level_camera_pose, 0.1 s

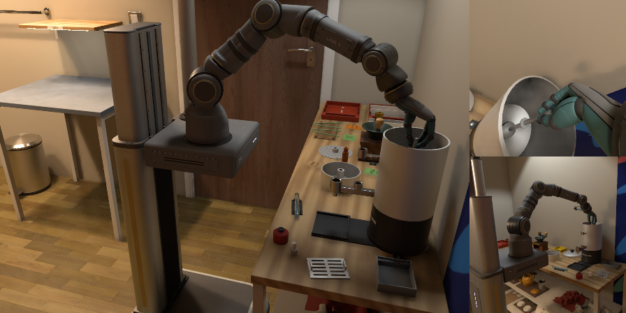R 429 382 902, 0 100 0, 84 0 -54, 1, tips 12 32 105, 20 44 106, 5 47 106. Base. Camera 661, 0 42 91, 100 1 0
R607596475500600500584500446001t500500500i500500500m500500500 B500500500

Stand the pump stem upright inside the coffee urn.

R607598476500600500584500446000t500508498i499496499m500495498
